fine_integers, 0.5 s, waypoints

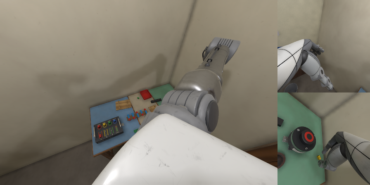R 54 -761 108, -32 -11 -94, 37 -93 -2, 13, tips 15 30 134, 16 71 135, 7 47 80, -11 44 71. L 279 416 757, 50 -55 -67, -80 -59 -11, 104, tips 9 10 133, 25 -112 135, 7 -113 135, -11 -113 131. Base. Head -58 47. Camera 93 -67 822, 36 -57 -74, -84 -54 0
5392,-76110,10818,29942,5766,-5181,1305,1518,2983,13380,1633,7072,13516,717,4744,7968,-1070,4367,7121,27934,41624,75704,23353,-12423,11095,10370,876,994,13308,2488,-11245,13485,650,-11255,13532,-1133,-11314,13132,0,0,0,-10036,8281

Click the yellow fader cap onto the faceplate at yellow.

957,-83092,5765,31038,-1419,-6025,1301,1512,2972,13381,1585,7060,13514,712,4733,7965,-1070,4382,7080,27935,41569,75718,23347,-12410,11101,10370,877,989,13310,2488,-11248,13484,650,-11252,13532,-1133,-11314,13132,-6,-5,-1,-10033,8281
